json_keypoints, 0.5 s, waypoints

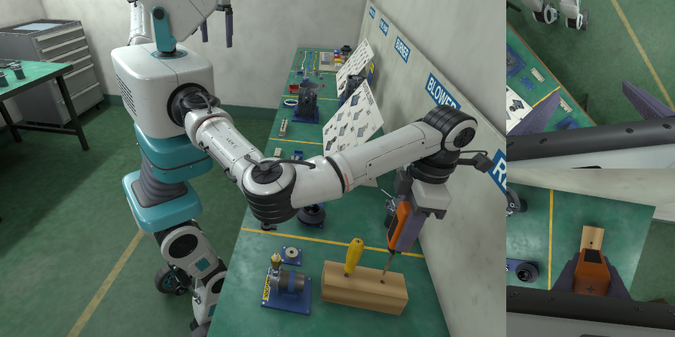R 301 -651 229, 0 0 -100, -69 -72 0, 42. L 379 329 425, 0 0 -100, -32 95 0, 128. Base. Camera -195 -845 713, 44 68 -58, 84 -54 0
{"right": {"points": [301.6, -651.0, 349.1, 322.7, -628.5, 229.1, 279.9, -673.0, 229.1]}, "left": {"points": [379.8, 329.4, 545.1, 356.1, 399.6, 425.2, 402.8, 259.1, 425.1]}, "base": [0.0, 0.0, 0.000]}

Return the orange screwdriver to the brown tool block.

{"right": {"points": [302.4, -651.9, 322.9, 320.6, -633.5, 202.9, 284.7, -671.0, 202.9]}, "left": {"points": [380.1, 329.8, 545.1, 356.4, 400.2, 425.2, 403.0, 259.7, 425.0]}, "base": [-0.2, -0.1, 0.000]}
